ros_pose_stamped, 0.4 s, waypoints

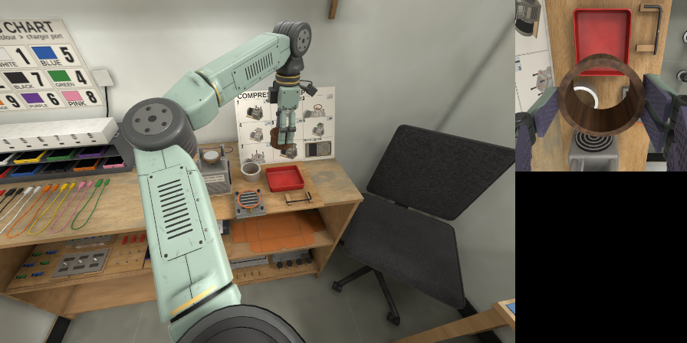R 753 -199 230, 0 0 -100, -100 5 0, 75. Base. Head -11 42. Camera 238 -17 554, 72 -14 -67, -20 -98 0
pose: {position: {x: 0.7529, y: -0.1986, z: 0.2298}, orientation: {x: 0.690, y: -0.723, z: -0.002, w: 0.000}}
gripper: {position: 0.0749}
base: {forward: 0.0000, left: 0.0000, turn_left: 0.000}
head: {pan: -0.198, tilt: 0.739}

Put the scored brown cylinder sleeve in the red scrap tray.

pose: {position: {x: 0.7500, y: -0.2259, z: 0.1496}, orientation: {x: 0.690, y: -0.723, z: 0.001, w: 0.001}}
gripper: {position: 0.0658}
